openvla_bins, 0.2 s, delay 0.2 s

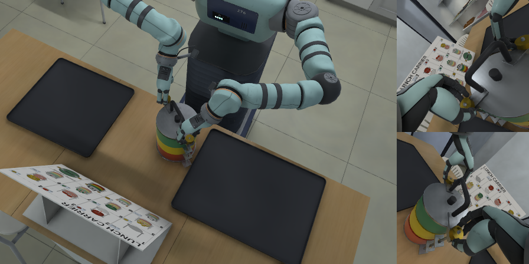R -105 -112 1141, -8 49 87, -25 83 -50, 17, tips 12 26 104, 21 59 105, 5 53 105. L -27 15 1073, -8 50 86, 90 -33 27, 23, tips 15 -22 104, 20 -57 105, 4 -58 105. Base. Camera 1125, 8 -49 -87

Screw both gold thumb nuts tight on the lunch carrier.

129 129 128 125 147 161 4 129 131 125 128 126 127 128 126 126 128 128 128 128 128 128 15 129 113 124 127 132 127 128 135 126 128 128 128
